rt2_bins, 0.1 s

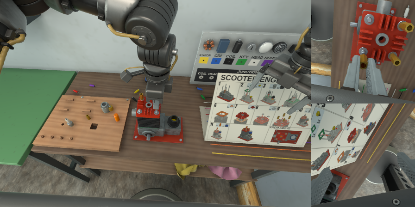R 428 -342 266, 0 0 -100, -76 -65 0, 110. L 427 13 215, 0 0 -100, 100 -9 0, 12. Base. Camera 125 2 607, 61 3 -79, 5 -100 0

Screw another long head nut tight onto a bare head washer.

0 128 128 128 128 128 128 0 128 128 128 128 128 128 255 128 128 128
